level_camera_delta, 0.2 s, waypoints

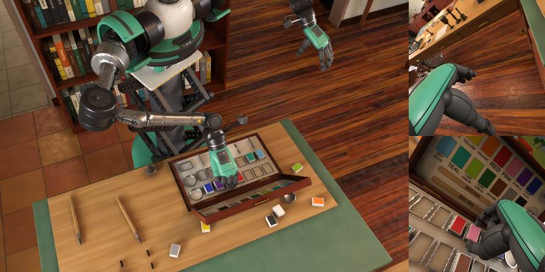R 82 1036 622, 5 100 -2, 38 -3 -92, 17, tips 16 24 124, 16 67 125, 7 45 62, -10 44 56, -22 41 51. L 408 926 1084, 1 100 0, -73 1 69, 96, tips 15 12 123, 21 -106 124, 4 -106 125, -13 -107 122, -28 -104 102. Base. Camera 1075, 0 79 61, 100 0 0

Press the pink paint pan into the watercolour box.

R500511500500500500485t502522494i503479493m500500500r500500500l501499501 L501501499500500500500 B500500500
